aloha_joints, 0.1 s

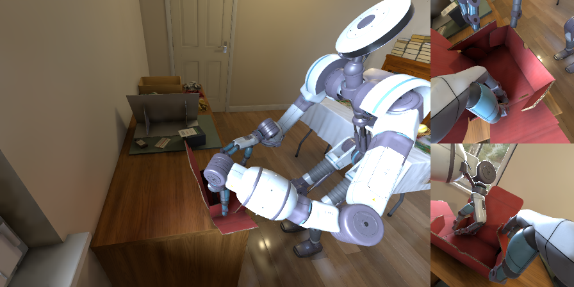R joints 46 17 -38 130 -9 -71 39, 657 34 104, 48 19 -85, 85 13 51, 95, tips 22 0 153, 30 116 154, 6 114 155. L joints 81 35 -46 87 70 -97 -48, 746 218 24, -8 39 -92, -5 92 39, 0, tips 25 -46 152, 32 -65 154, 6 -65 151. Torso joints 401. Base. Camera 926 737 726, -21 -80 -56, -97 23 4
[1.408, 0.613, -0.808, 1.513, 1.214, -1.694, -0.830, 0.00, 0.025, -0.046, 0.152, 0.032, -0.065, 0.154, 0.006, -0.065, 0.151, 0.794, 0.300, -0.662, 2.267, -0.164, -1.241, 0.675, 0.80, 0.022, 0.000, 0.153, 0.030, 0.116, 0.154, 0.006, 0.114, 0.155, 0.401, 0.000, 0.000, 0.000]

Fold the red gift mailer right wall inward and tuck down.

[1.419, 0.600, -0.840, 1.484, 1.190, -1.718, -0.835, 0.00, 0.025, -0.075, 0.141, 0.028, -0.047, 0.146, 0.006, -0.063, 0.150, 0.804, 0.318, -0.659, 2.250, -0.120, -1.205, 0.663, 0.77, 0.021, 0.002, 0.154, 0.031, 0.113, 0.155, 0.006, 0.114, 0.155, 0.400, 0.000, 0.000, 0.000]
